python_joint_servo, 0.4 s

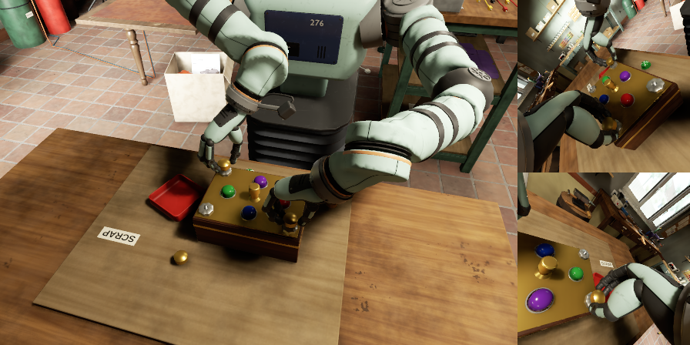R joints 131 37 -111 104 121 -99 163, 506 -76 116, 0 0 -100, 68 -73 0, 21, tips 13 22 104, 20 56 105, 5 56 105. L joints 88 38 -54 59 137 -96 -26, 606 74 116, 0 0 -100, 3 100 0, 21, tips 13 -22 104, 20 -56 105, 5 -56 105. Torso joints 211. Base. Camera 946 119 558, -68 -20 -70, -26 97 -2
right.servo_j([2.279, 0.654, -1.941, 1.807, 2.109, -1.727, 2.847])
right.gripper.move(0.021)
right.move_thumb(0.013, 0.022, 0.104)
right.move_index(0.020, 0.056, 0.105)
right.move_middle(0.005, 0.056, 0.105)
left.servo_j([1.543, 0.666, -0.940, 1.023, 2.388, -1.669, -0.461])
left.gripper.move(0.021)
left.move_thumb(0.013, -0.022, 0.104)
left.move_index(0.020, -0.056, 0.105)
left.move_middle(0.005, -0.056, 0.105)
torso.move(0.211)
base.move(0.000, 0.000, 0.000)

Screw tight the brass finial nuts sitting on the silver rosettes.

right.servo_j([2.045, 0.960, -1.703, 2.052, 1.580, -1.413, 2.065])
right.gripper.move(0.027)
right.move_thumb(0.013, 0.020, 0.104)
right.move_index(0.020, 0.059, 0.105)
right.move_middle(0.005, 0.059, 0.105)
left.servo_j([1.575, 0.879, -1.147, 1.505, 1.795, -1.205, 0.533])
left.gripper.move(0.027)
left.move_thumb(0.013, -0.021, 0.104)
left.move_index(0.021, -0.060, 0.105)
left.move_middle(0.005, -0.059, 0.105)
